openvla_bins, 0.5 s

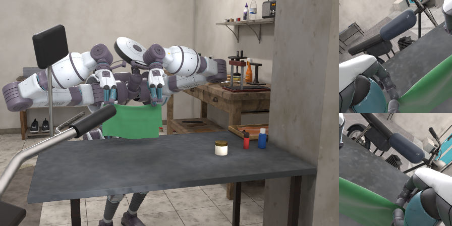R -254 -19 1566, 0 99 17, 23 16 -96, 0, tips 24 54 132, 27 73 135, 9 55 79. L -65 -28 1614, 0 99 16, -23 -16 96, 0, tips 24 -45 133, 29 -64 135, 9 -56 79. Base. Camera 1297, 0 -98 -20

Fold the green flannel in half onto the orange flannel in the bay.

219 121 160 116 126 125 0 128 128 128 128 128 128 128 128 128 220 122 160 115 127 124 0 128 128 128 128 128 128 128 128 128 128 128 128
